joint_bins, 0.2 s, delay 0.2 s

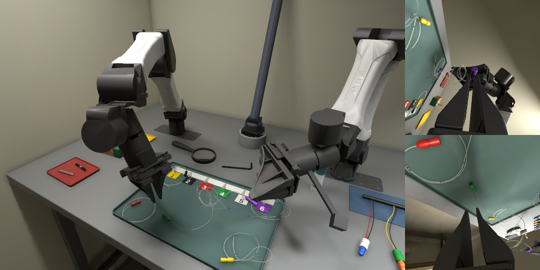R joints 24 38 67 61 65 -40, 462 -71 67, 3 48 -88, -92 35 16, 13. L joints 19 -8 160 -51 64 -83, 417 138 123, 69 -71 -17, 27 3 96, 7. Camera 751 217 422, -77 -44 -46, -49 87 -1

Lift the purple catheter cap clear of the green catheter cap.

128 128 128 132 128 127 44 128 128 128 128 128 128 11
